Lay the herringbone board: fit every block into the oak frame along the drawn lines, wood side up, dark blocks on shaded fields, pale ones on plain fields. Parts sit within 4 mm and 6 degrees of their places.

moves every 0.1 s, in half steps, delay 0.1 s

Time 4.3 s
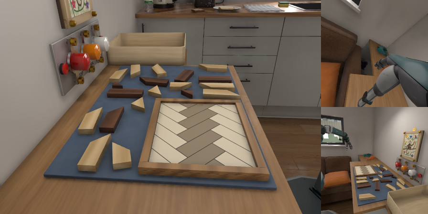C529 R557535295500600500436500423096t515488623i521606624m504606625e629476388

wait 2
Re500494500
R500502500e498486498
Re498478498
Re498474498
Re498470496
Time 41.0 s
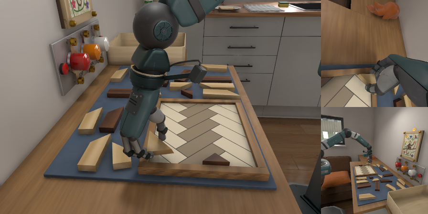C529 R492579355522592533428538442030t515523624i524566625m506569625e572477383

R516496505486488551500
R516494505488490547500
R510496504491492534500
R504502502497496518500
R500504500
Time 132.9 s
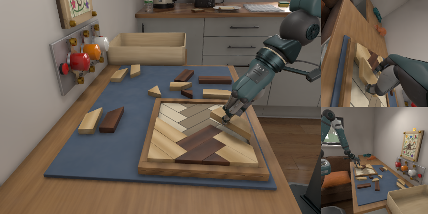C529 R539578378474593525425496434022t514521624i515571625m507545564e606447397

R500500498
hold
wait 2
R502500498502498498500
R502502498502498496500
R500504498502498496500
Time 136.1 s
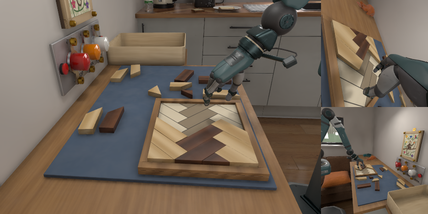C529 R533576406489597524405497468035t515513624i515581625m507544574e606447407

R470502645492548498500
R470502647492546498500
R472504647492544500500
R474508645492544500500
R476510645492542502500
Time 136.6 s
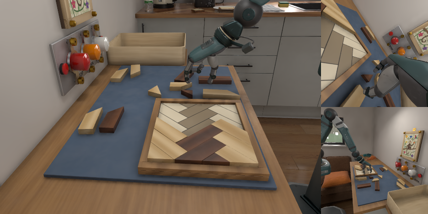C529 R526577442500599517401498510035t515513624i515581625m507544574e599451419

R476512645492540502500
R478516641494536502500
R479520631494532502500
R484526599496524502500
R493526562498514502500
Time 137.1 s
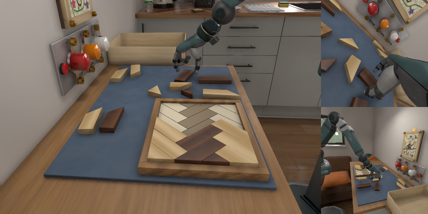C529 R520583475502600509409498541035t515513624i515581625m507544574e592459434

R497516530
hold
R502500504
hold
hold
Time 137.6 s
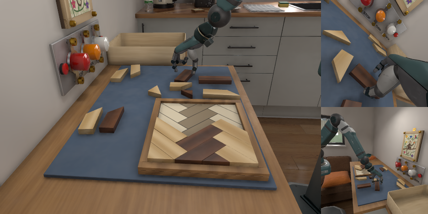C529 R520584478502599510409498542035t515513624i515581625m507544574e591461436

hold
R500508500t500505500i500495500
R500516502498502500500
R500518502i500495500
R502514500t500504500i500495500
Rt500504500i500495500
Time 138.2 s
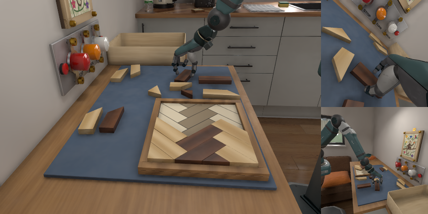C529 R520588478502600509410498543027t515518625i515575625m507544574e589463437

R500502500t500504500i500495500
Rt500504500i500495500
Rt500501500i500499500
Rt500505499i500496499m500500499
Rt501507499i501494499m500500497
R500498500t501508499i501493499
R500490500m500500497
R500478500t500507499m500500497
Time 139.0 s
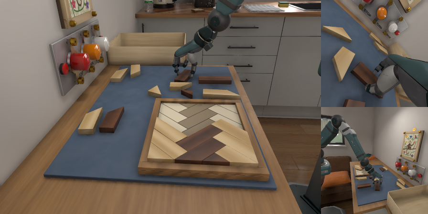C529 R520587478502600509410498543021t515521625i515572625m507544571e589463437

R500466494m500500497
R499460472492502496500m500500497
R498458444482506493500
R496462416474510489500m500500497
R496468394469514485500
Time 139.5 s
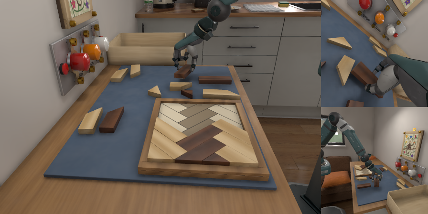C529 R520577467507600498412507546021t515521625i515572625m507544566e594456430

R493474382469514483500
R493478378471516479500
R493484376473516477500
R491492372475516475500
R491498370479514473500
